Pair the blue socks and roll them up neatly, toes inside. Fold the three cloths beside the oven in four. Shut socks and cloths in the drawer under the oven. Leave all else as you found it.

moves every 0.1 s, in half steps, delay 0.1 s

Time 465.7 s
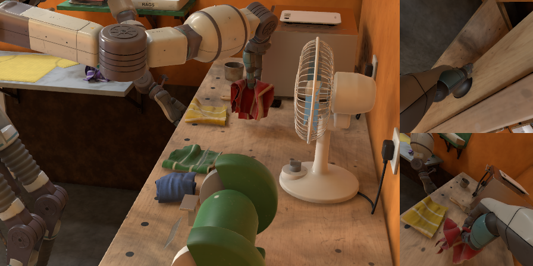C524 R541644681499600495519505598004t523549651i530573653m506575653e451593588 L497701760588485454492402516000t583382598i533400629m506395637e408596848

R477496494 L462498507i500502500
R475498494498500500500 L460498507
R474498496e492490481 L460498507
R474498496498500502500 L460498507
R473496492 L458498508i500502500
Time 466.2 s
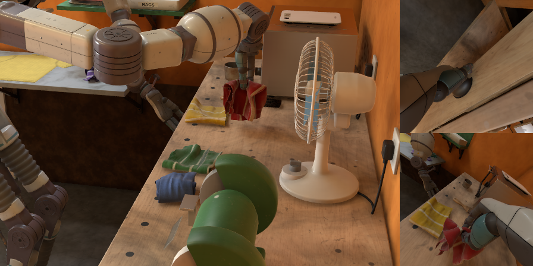C524 R534644680499600494519506598004t523549651i530573653m506575653e449592583 L487701762588485454492402516000t583382598i533399630m507395637e404595850

R471500494 L456498508m500502499
R473498494498500500500 L456498508
R473498494 L457498510
R473498494 L457496510
R473498494498500502500 L456498508
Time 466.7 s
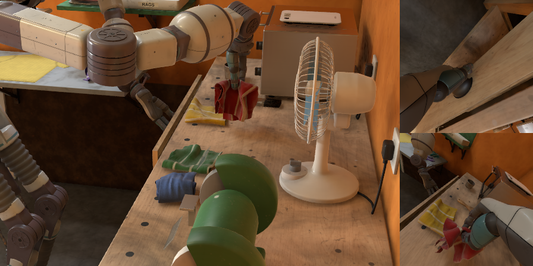C524 R527644679499600493519507598004t523549651i530573653m506575653e446592577 L478701763588485454492402516000t583382598i533399630m507395637e399593852

R473498492 L458498508m500502500
R473498494 L458498508
R473498494498500500500 L458498508
R475498494e491490483 L460498507i500502499m500502499
R477498494 L462498507
